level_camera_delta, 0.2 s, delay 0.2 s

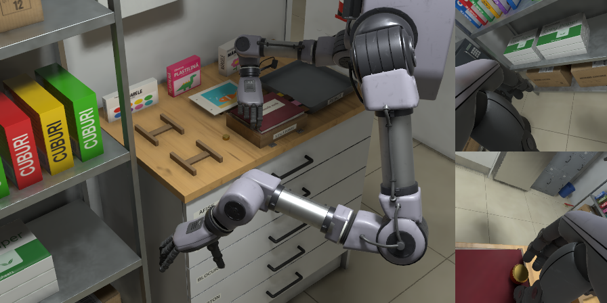R 81 1163 1742, -2 100 0, 6 0 -100, 30, tips 15 25 124, 23 71 126, 5 68 125, -11 40 65, -27 38 59. L -76 1059 1041, 0 100 0, 98 0 -19, 96, tips 15 12 123, 26 -105 124, 5 -106 125, -16 -106 122, -40 -102 103. Base. Camera 1239, 0 59 81, 100 0 0

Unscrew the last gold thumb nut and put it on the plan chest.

R508500502499603497499t500500500i500497500m500500500r500500500l500500500 L502501501500500500500 B500500500
